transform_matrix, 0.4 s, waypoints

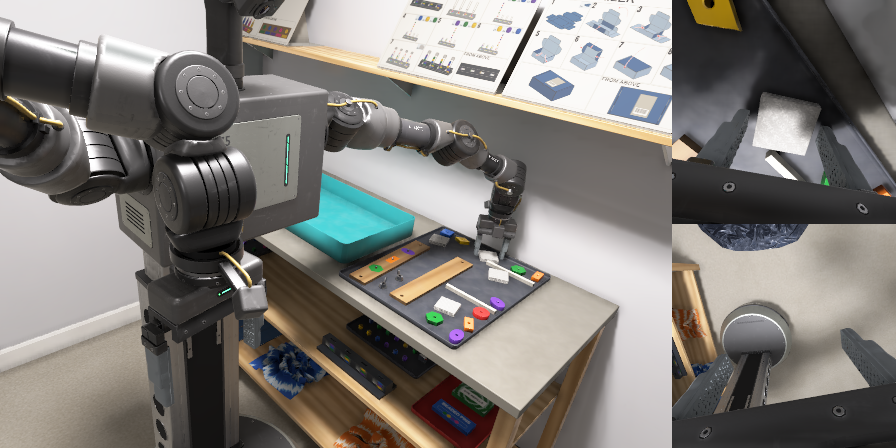R 420 -260 349, 0 0 -100, 13 -99 0, 110. L 235 846 24, 0 0 -100, 80 60 0, 69. Base. Camera 783 -470 733, -61 66 -44, 70 71 9
right matrix: 0.991 0.131 0.004 0.420 0.131 -0.991 0.000 -0.260 0.004 0.000 -1.000 0.349; gripper: 0.110
left matrix: -0.598 0.801 -0.003 0.235 0.801 0.598 -0.002 0.846 0.000 -0.004 -1.000 0.024; gripper: 0.069
base: 0.000 0.000 0.000

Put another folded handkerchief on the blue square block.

right matrix: 0.991 0.131 0.004 0.421 0.131 -0.991 0.000 -0.260 0.004 0.000 -1.000 0.349
left matrix: -0.599 0.801 -0.002 0.235 0.801 0.599 0.001 0.846 0.002 -0.001 -1.000 0.019
